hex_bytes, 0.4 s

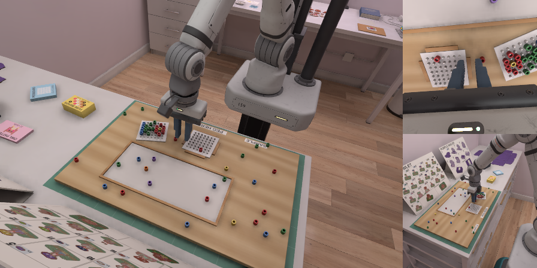R -13 477 494, 1 100 0, -93 0 37, 18. Camera 528, 6 69 72, 100 -8 0

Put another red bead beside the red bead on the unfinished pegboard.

7E18EC839800800800D65
